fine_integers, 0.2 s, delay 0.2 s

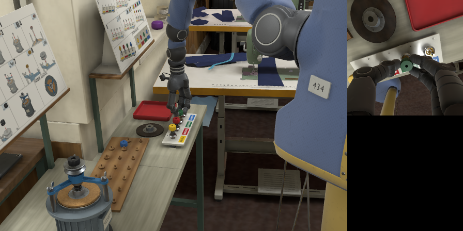R -55 -859 81, -1 -1 -100, -96 -28 1, 17, tips 0 -20 176, 15 19 177, -15 20 177. Base. Camera 1062 538 936, -55 -71 -44, -78 63 -4
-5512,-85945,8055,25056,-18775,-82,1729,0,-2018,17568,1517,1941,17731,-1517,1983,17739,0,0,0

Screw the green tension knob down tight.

-5605,-86075,8103,15348,-27375,-59,272,0,239,16584,1517,285,17092,-1517,178,17043,-7,1,-3
